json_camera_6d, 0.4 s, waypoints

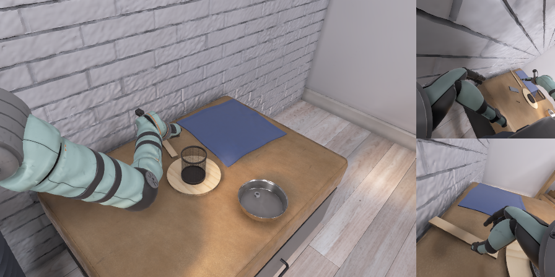R -142 -4 1071, -30 40 87, 86 -28 43, 29, tips 13 11 105, 13 68 105, 5 37 62. L -609 131 670, 93 10 34, 30 32 -90, 81, tips 13 10 103, 18 -89 104, 3 -89 105. Camera 731, 5 -78 -62
{"right": {"position": [-0.142, -0.004, 1.071], "rotation": [-0.415, -0.873, 0.255, 0.859, -0.283, 0.427], "gripper": 0.029, "thumb": [0.013, 0.011, 0.105], "index": [0.013, 0.068, 0.105], "middle": [0.005, 0.037, 0.062]}, "left": {"position": [-0.609, 0.131, 0.670], "rotation": [0.200, -0.943, -0.266, 0.297, 0.317, -0.901], "gripper": 0.081, "thumb": [0.013, 0.010, 0.103], "index": [0.018, -0.089, 0.104], "middle": [0.003, -0.089, 0.105]}}

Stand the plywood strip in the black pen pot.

{"right": {"position": [-0.146, 0.028, 1.101], "rotation": [-0.416, -0.874, 0.251, 0.859, -0.288, 0.423], "gripper": 0.019, "thumb": [0.013, 0.018, 0.105], "index": [0.013, 0.059, 0.105], "middle": [0.005, 0.037, 0.063]}, "left": {"position": [-0.609, 0.131, 0.670], "rotation": [0.200, -0.943, -0.266, 0.297, 0.317, -0.901], "gripper": 0.081, "thumb": [0.013, 0.010, 0.103], "index": [0.018, -0.089, 0.104], "middle": [0.003, -0.089, 0.105]}}
